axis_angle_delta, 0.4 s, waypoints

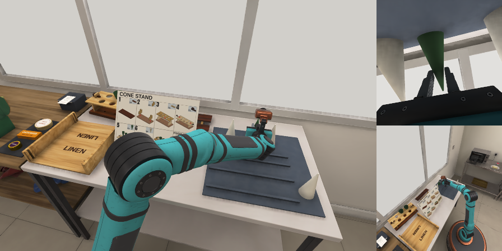R 835 -472 88, 97 0 -24, 0 100 0, 26. Camera -16 -319 700, 77 18 -61, 24 -97 1

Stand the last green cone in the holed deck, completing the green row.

position: 0.0 0.1 1.3; rotation: 0.85 0.53 -0.04 0.8; gripper: 2.1
